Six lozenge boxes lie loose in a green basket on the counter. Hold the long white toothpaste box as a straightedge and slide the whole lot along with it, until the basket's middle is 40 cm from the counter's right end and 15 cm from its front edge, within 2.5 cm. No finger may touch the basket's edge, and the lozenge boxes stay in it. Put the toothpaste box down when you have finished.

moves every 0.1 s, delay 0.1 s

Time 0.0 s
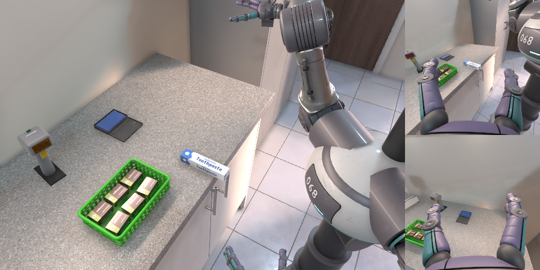C544 R522587458404507525525490596083t500450596i508549597m492549597e548568396 L522629311489507599597521510083t500550596i508451597m492451597e575601254

hold
R499504500499500499500
R497510499498501497500
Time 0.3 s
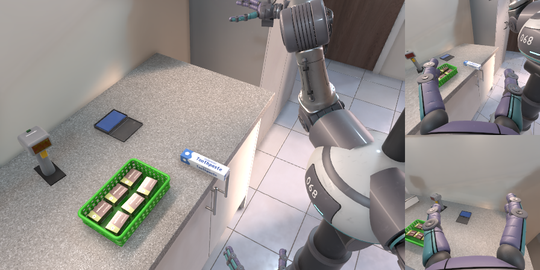C544 R522587458404507525525490596083t500450596i508549597m492549597e548568396 L522629311489507599597521510083t500550596i508451597m492451597e575601254

R492520498497502494500
R487532497496503490500
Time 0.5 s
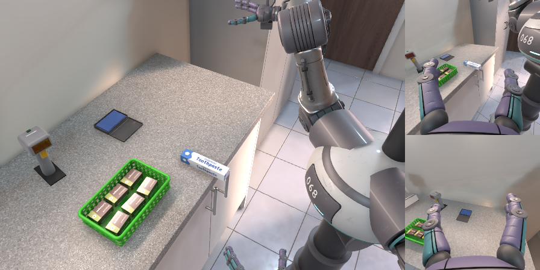C544 R521590458404511526525491596083t500450596i508549597m492549597e547569396 L522629311489507599597521510083t500550596i508451597m492451597e574602254

R484541495494504487500
R482546493492505486500
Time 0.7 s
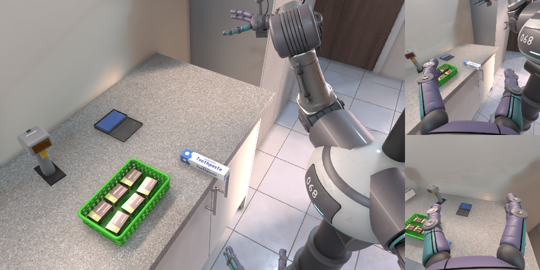C544 R517598457406520528527493596083t500450596i508549597m492549597e543570395 L522629311489507599597521510083t500550596i508451597m492451597e574602254

R481548491492505486500e472520491
R480548489493504485500e471523488
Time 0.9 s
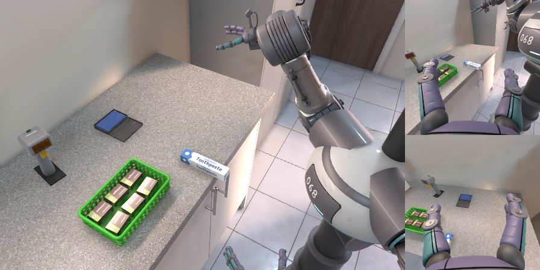C544 R513609455410532530530495595083t500450596i508549597m492549597e538573394 L522629311489507599597521510083t500550596i508451597m492451597e574602254

R479547487493504485500e475523485
R478546484493505486500e478524481
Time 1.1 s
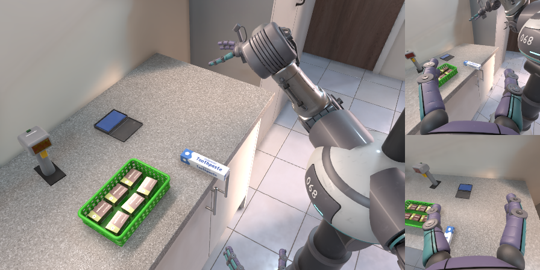C544 R510617453414540531532496595083t500450596i508549597m492549597e532579391 L522629311489507599597521510083t500550596i508451597m492451597e575602254

R479545481493505487500t500504500i500496500m500496500e483523478
R481544478493504487500t500507500i500493500m500493500e493514481
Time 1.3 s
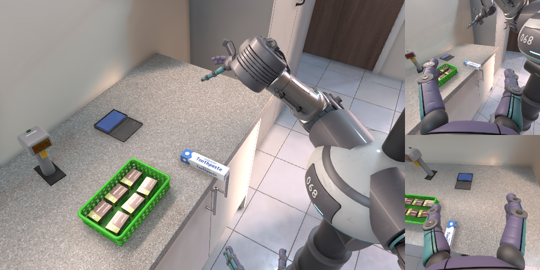C544 R504630449422554531536498593083t500450596i508549597m492549597e527584387 L522629311489507599597521510083t500550596i508451597m492451597e574601254

R485543475493504487500t500510500i500490500m500490500e502503485
R492543472493504487500t500508500i500496500m500496500e505498489
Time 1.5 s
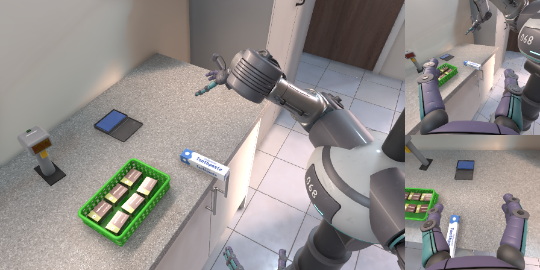C544 R500641444429563531539499592077t500455596i508544597m492544597e525588383 L522629311489507599597521510083t500550596i508451597m492451597e574601254

R499542470493504487500t500513502i500491502m500491502e505497493
R504541469493504487500t500497500i500500499m500500499e503498496
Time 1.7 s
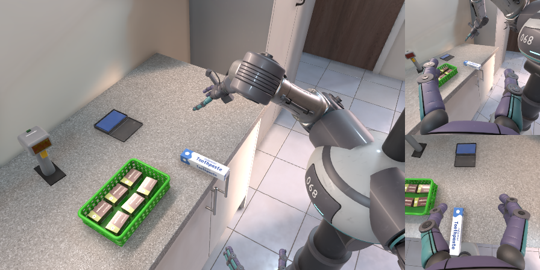C544 R499648439434569530541500591069t500459596i508540597m492540597e526587380 L522629311489507599597521510083t500550596i508451597m492451597e574601254

R509541468493504487500t500498499i500497499m500497499e501499499
R512540467494504488500t500498499e498502501
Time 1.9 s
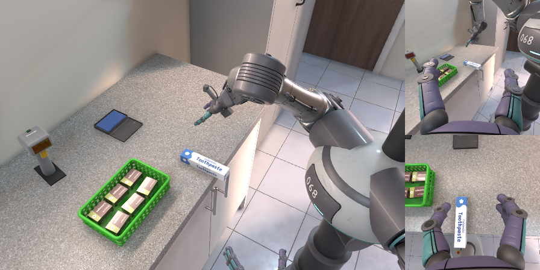C544 R500660430445579527545501589064t500462598i508538598m492538598e526587379 L522629311489507599597521510083t500550596i508451597m492451597e574601254

R513537468494503489500t500502499e496504502
R513535470494503489500t500516500i500488500m500488500e494507504
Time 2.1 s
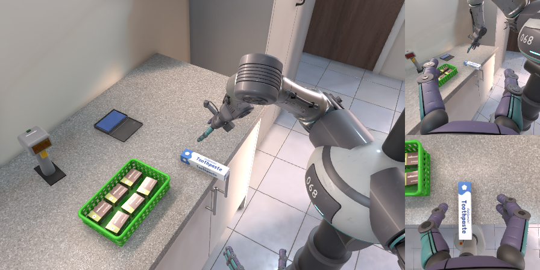C544 R503668423453584525548500588065t500461596i508537597m492537597e526587379 L522629311489507599597521510083t500550596i508451597m492451597e574601254

R510527477496503492500t500531495i500475498m500475498e494507505
R507517485497502495500t500499499i500501500m500501500e495504505
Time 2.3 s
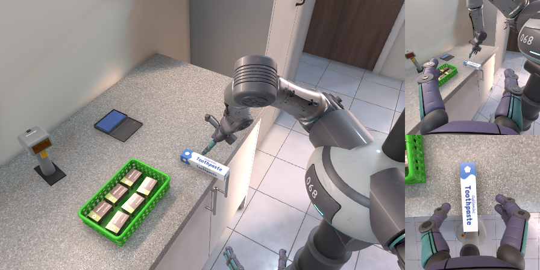C544 R506676417460589523550500587053t500468597i508532597m492532597e525589380 L522629311489507599597521510083t500550596i508451597m492451597e574602254

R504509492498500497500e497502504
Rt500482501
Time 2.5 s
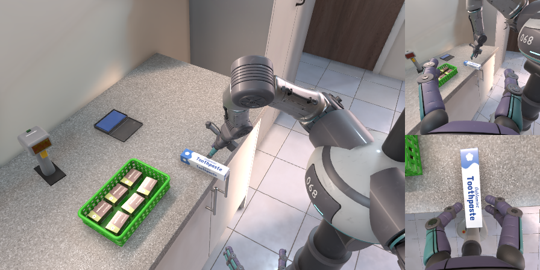C544 R507679414463590522551500586037t500477596i508525597m492525597e524590381 L522629311489507599597521510083t500550596i508451597m492451597e574601254

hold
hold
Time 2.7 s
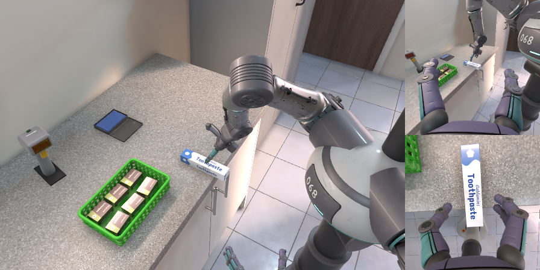C544 R507679414464591521550500586056t500466596i508533597m492533597e523590381 L522629311489507599597521510083t500550596i508451597m492451597e574602254

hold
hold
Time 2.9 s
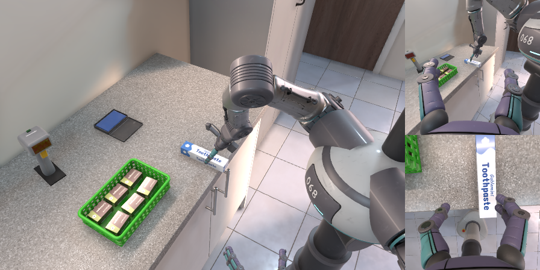C544 R507679414464591521550500586061t500463596i508536597m492536597e523590381 L522629311489507599597521510083t500550596i508451597m492451597e574601254

hold
R502502504500501500500t500502500i500499500m500499500
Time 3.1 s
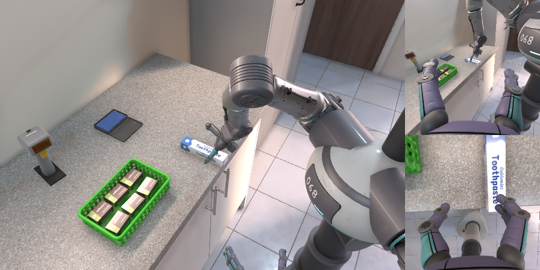C544 R507679414463591521550500586061t500463596i508536597m492536597e523590381 L522629311489507599597521510083t500550596i508451597m492451597e574601254

R503505510
R505509518t500513499i500490500m500490500
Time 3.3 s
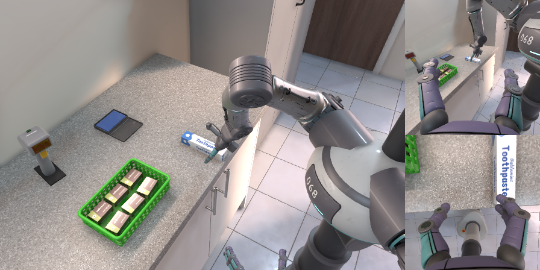C544 R508680414464591521551500586061t500463596i508536597m492536597e523591382 L522629311489507599597521510083t500550596i508451597m492451597e574601254

R507513523500501500500t500501500i500498500m500498500
R506518520t500503500i500496500m500496500
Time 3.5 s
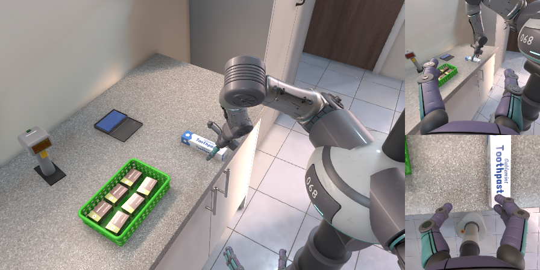C544 R509682419464591522551500586051t500469596i508532597m492532597e521593385 L522629311489507599597521510083t500550596i508451597m492451597e574602254

R504521513t500496500i500502500m500502500
R502521506
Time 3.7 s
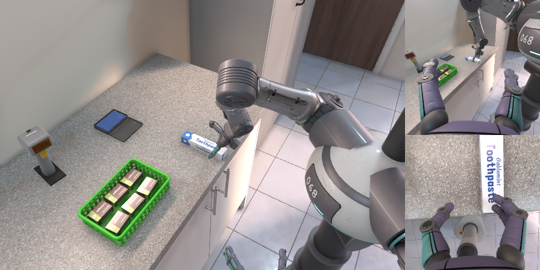C544 R510687423464591522552500586051t500469596i508531597m492531597e517597389 L522629311489507599597521510083t500550596i508451597m492451597e574602254

R501519501e492523499
R501516499
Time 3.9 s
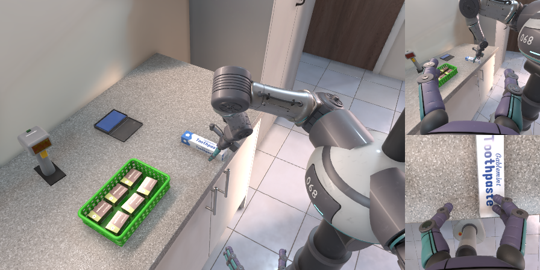C544 R510690424464590523552499586054t500467596i508532597m492532595e515602391 L522629311489507599597521510083t500550596i508451597m492451597e574601254

R501518500t500502500i500498500m500495503
R500517500t500506500i500495500m500491504
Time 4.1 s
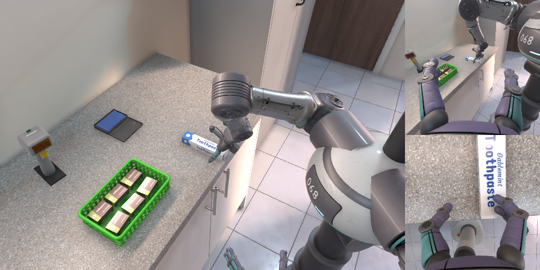C544 R511692424464590524551497586055t500467596i508532597m492534592e514605389 L522629311489507599597521510083t500550596i508451597m492451597e575602254

R499499501499500500500t500501500i500499500m500497506
Rm500497508
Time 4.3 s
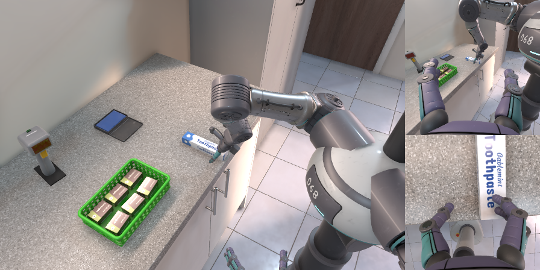C544 R511692424466591525551496586050t500470596i508530597m492533592e514606388 L522629311489507599597521510083t500550596i508451597m492451597e574602254

hold
R500502500
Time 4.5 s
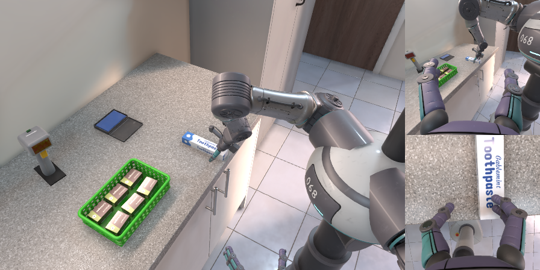C544 R511691424466590525551496586051t500469596i508530597m492532596e515604388 L522629311489507599597521509083t500550596i508451597m492451597e575602254

hold
R499502501
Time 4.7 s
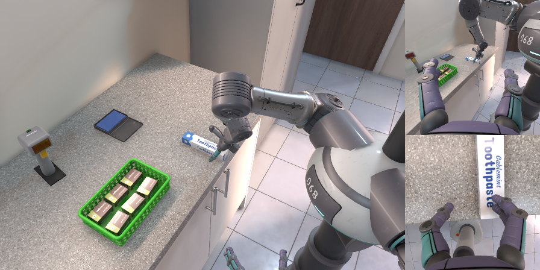C544 R511691424465590525551496586052t500468596i508531597m492532597e515604389 L522629311489507599597521510083t500550596i508451597m492451597e575602254

hold
R499501500499500501500
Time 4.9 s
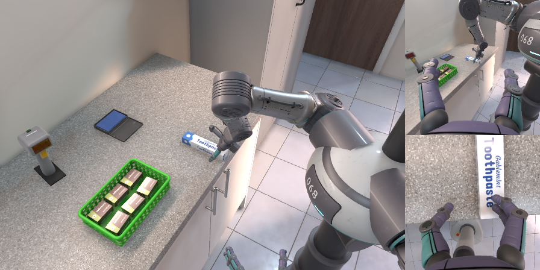C544 R511691424465590525551496586052t500468596i508531597m492531597e515604389 L522629311489507599597521510083t500550596i508451597m492451597e575602254

R500500500
R500499500
R500498500t500499500i500501500
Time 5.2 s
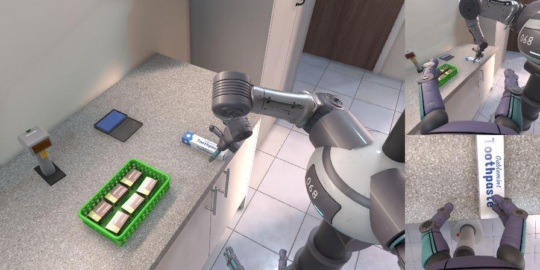C544 R511691424465590525551497586052t500468596i508531597m492532598e515604389 L522629311489507599597521510083t500550596i508451597m492451597e575602254

R500494501m500500499
R500489502
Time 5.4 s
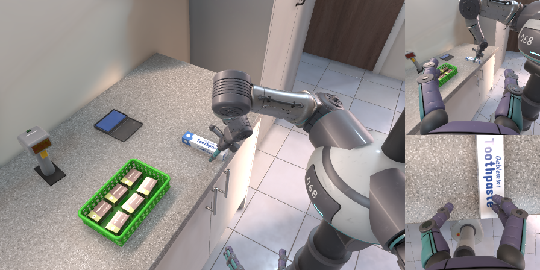C544 R511690424465590524551497586052t500468596i508531597m492531598e515603389 L522629311489507599597521510083t500550596i508451597m492451597e575602254

R500485508499501501500i500501500m500501499
R500486516498501501500
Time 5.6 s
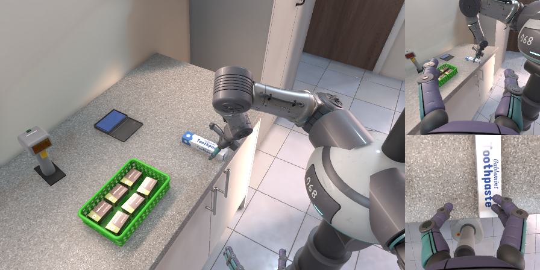C544 R510689425465590524551497586052t500468596i508531597m492531598e516601390 L522629311489507599597521510083t500550596i508451597m492451597e575602254

R500497519498501501500e501497521
R500510516498501501500e495512517
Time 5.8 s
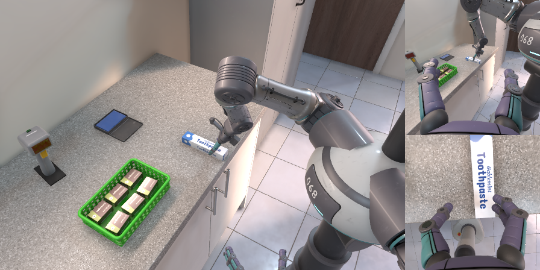C544 R510685428464590523552499585053t500467596i508532597m492531597e517597394 L522629311489507599597521510083t500550596i508451597m492451597e575602254

R500518509
R500520503
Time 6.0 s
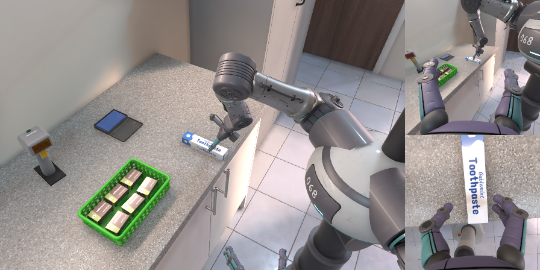C544 R510687432464591522553501585053t500467596i508532597m492532597e516599398 L522629311489507599597521510083t500550596i508451597m492451597e575602254

R501518500
R500514500
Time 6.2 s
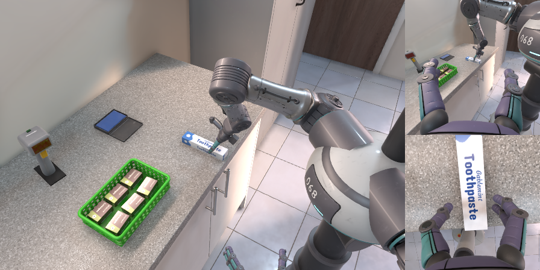C544 R510692433464591522553501585053t500467596i508532597m492532597e514604399 L522629311489507599597521510083t500550596i508451597m492451597e575602254

R500508500
hold
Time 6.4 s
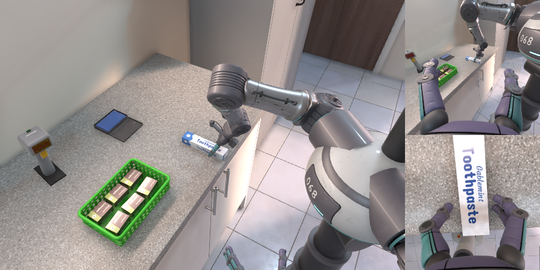C544 R510695433464591522553501585053t500467596i508532597m492532597e513607400 L522629311489507599597521510083t500550596i508451597m492451597e575602254

hold
Rt500501500i500499500
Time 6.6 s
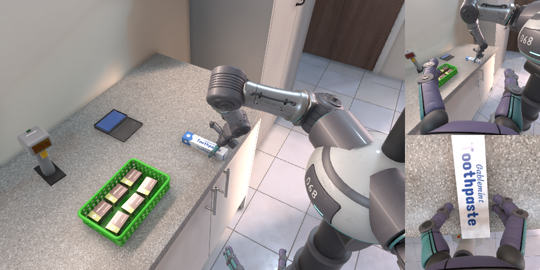C544 R510696433464591522553501585053t500467596i508532597m492532597e513608400 L522629311489507599597521510083t500550596i508451597m492451597e575602254

Rt500505500i500495500m500496500
hold
Ri500495500
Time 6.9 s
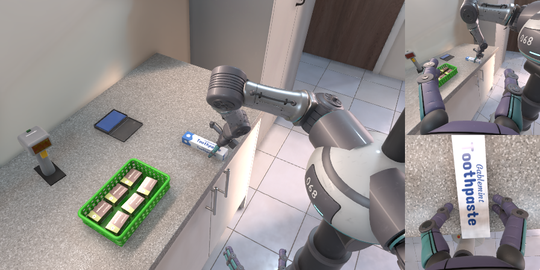C544 R510696433464591522553501585051t500468596i508531597m492531597e513608400 L522629311489507599597521510083t500550596i508451597m492451597e575602254

Ri500495500m500496500
Rt500502500i500495500m500495500
